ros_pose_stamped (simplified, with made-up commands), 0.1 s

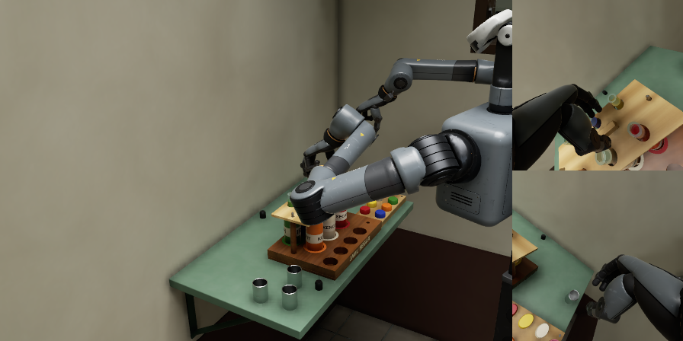R 614 -176 264, 0 0 -100, 96 29 0, 32, tips 17 23 123, 26 71 125, 6 71 124, -13 40 66. L 535 128 217, -8 5 -100, -97 -23 7, 48, tips 17 -15 124, 26 -79 125, 6 -79 125, -13 -40 63. Base. Camera -596 1237 960, 73 -55 -41, -62 -78 -5
right_pose: {position: {x: 0.6137, y: -0.1760, z: 0.2638}, orientation: {x: -0.594, y: -0.804, z: 0.001, w: 0.000}}
right_gripper: {position: 0.0319}
right_thumb: {thumb_x: 0.0169, thumb_y: 0.0226, thumb_z: 0.1232}
right_index: {index_x: 0.0257, index_y: 0.0711, index_z: 0.1247}
right_middle: {middle_x: 0.0056, middle_y: 0.0709, middle_z: 0.1241}
right_ring: {ring_x: -0.0131, ring_y: 0.0400, ring_z: 0.0664}
left_pose: {position: {x: 0.5346, y: 0.1281, z: 0.2172}, orientation: {x: 0.784, y: -0.619, z: -0.046, w: 0.005}}
left_gripper: {position: 0.0480}
left_thumb: {thumb_x: 0.0170, thumb_y: -0.0146, thumb_z: 0.1236}
left_index: {index_x: 0.0265, index_y: -0.0793, index_z: 0.1248}
left_middle: {middle_x: 0.0056, middle_y: -0.0790, middle_z: 0.1247}
left_ring: {ring_x: -0.0132, ring_y: -0.0403, ring_z: 0.0633}
base: {forward: 0.0000, left: 0.0000, turn_left: 0.000}

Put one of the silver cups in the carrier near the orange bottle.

right_pose: {position: {x: 0.6137, y: -0.1758, z: 0.2639}, orientation: {x: -0.594, y: -0.804, z: 0.001, w: 0.000}}
right_gripper: {position: 0.0320}
right_thumb: {thumb_x: 0.0170, thumb_y: 0.0225, thumb_z: 0.1232}
right_index: {index_x: 0.0253, index_y: 0.0711, index_z: 0.1247}
right_middle: {middle_x: 0.0056, middle_y: 0.0708, middle_z: 0.1241}
right_ring: {ring_x: -0.0133, ring_y: 0.0402, ring_z: 0.0657}
left_pose: {position: {x: 0.5323, y: 0.1520, z: 0.2431}, orientation: {x: 0.764, y: -0.643, z: -0.043, w: 0.007}}
left_gripper: {position: 0.0560}
left_thumb: {thumb_x: 0.0170, thumb_y: -0.0105, thumb_z: 0.1230}
left_index: {index_x: 0.0265, index_y: -0.0829, index_z: 0.1245}
left_middle: {middle_x: 0.0056, middle_y: -0.0832, middle_z: 0.1246}
left_ring: {ring_x: -0.0132, ring_y: -0.0403, ring_z: 0.0665}
base: {forward: 0.0001, left: 0.0000, turn_left: 0.000}
